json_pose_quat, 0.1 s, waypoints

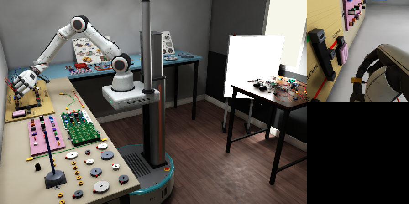R 737 -143 952, 83 7 -56, -3 100 9, 0, tips 24 52 154, 28 82 157, 9 64 88, -15 61 79, -32 60 72. Base. Camera 606 1560 1516, -41 -82 -39, -89 45 -2
{"arm": {"position": [0.737, -0.143, 0.952], "rotation": [0.468, 0.009, 0.882, 0.045], "gripper": 0.000, "thumb": [0.024, 0.052, 0.154], "index": [0.028, 0.082, 0.157], "middle": [0.009, 0.064, 0.088], "ring": [-0.015, 0.061, 0.079], "little": [-0.032, 0.060, 0.072]}, "base": [0.000, 0.000, 0.000]}

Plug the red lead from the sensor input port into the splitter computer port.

{"arm": {"position": [0.749, -0.133, 0.907], "rotation": [0.511, 0.011, 0.859, 0.044], "thumb": [0.026, 0.069, 0.146], "index": [0.029, 0.065, 0.148], "little": [-0.030, 0.059, 0.072]}}
